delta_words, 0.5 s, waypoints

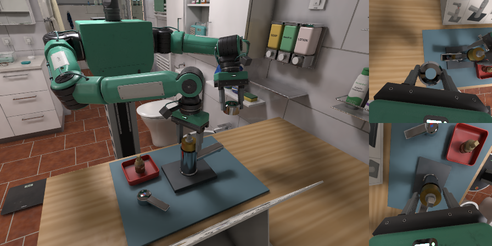R 18 390 553, 0 100 0, -79 0 61, 64. L 173 314 674, 8 92 -39, -98 0 -20, 56. Base. Camera 531, 0 49 87, 100 -1 0

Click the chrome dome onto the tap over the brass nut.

R left 11 up 39 near 5 tipnear 2 ccw 6 tipright 1 L left 13 up 4 near 8 close 10 B500500500
